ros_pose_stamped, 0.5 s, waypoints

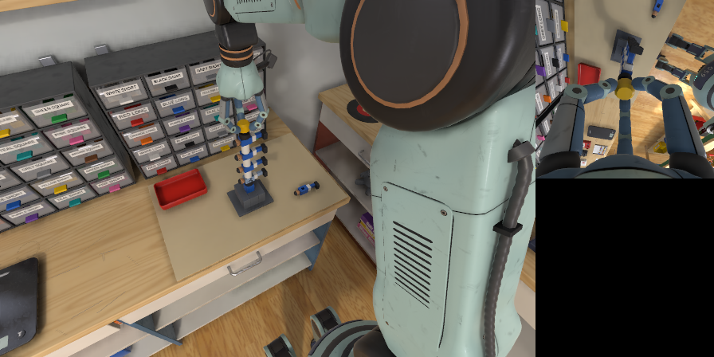R 476 9 312, 1 0 -100, -98 21 -1, 24, tips 0 -20 146, 18 9 146, -16 10 146. Base. Head -28 52. Camera 42 175 693, 55 -29 -78, -47 -88 0
pose: {position: {x: 0.4760, y: 0.0088, z: 0.3116}, orientation: {x: -0.630, y: 0.776, z: -0.001, w: 0.003}}
gripper: {position: 0.0240}
thumb: {thumb_x: 0.0000, thumb_y: -0.0205, thumb_z: 0.1462}
index: {index_x: 0.0184, index_y: 0.0091, index_z: 0.1461}
middle: {middle_x: -0.0162, middle_y: 0.0099, middle_z: 0.1457}
base: {forward: 0.0000, left: 0.0000, turn_left: 0.000}
head: {pan: -0.486, tilt: 0.901}

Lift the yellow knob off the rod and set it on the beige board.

pose: {position: {x: 0.4724, y: 0.0260, z: 0.3484}, orientation: {x: -0.593, y: 0.805, z: -0.002, w: 0.003}}
gripper: {position: 0.0099}
thumb: {thumb_x: 0.0000, thumb_y: -0.0111, thumb_z: 0.1421}
index: {index_x: 0.0074, index_y: 0.0031, index_z: 0.1411}
middle: {middle_x: -0.0082, middle_y: 0.0029, middle_z: 0.1417}
base: {forward: -0.0001, left: -0.0002, turn_left: 0.000}
head: {pan: -0.480, tilt: 0.900}
